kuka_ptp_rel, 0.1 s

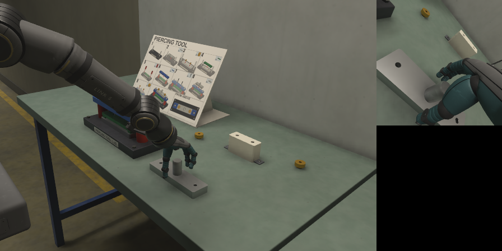R joints 52 35 30 102 10 15 -42, 531 -178 34, 0 0 -100, 100 2 0, 69, tips 13 -1 105, 20 80 105, 6 81 106. Torso joints 544. Base. Camera 44 -792 500, 59 70 -40, 77 -64 2

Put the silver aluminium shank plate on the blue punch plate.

PTP_REL {A1 0.00, A2 0.16, A3 0.02, A4 0.11, A5 -0.04, A6 -0.25, A7 -0.03}
GRIP(69.9)
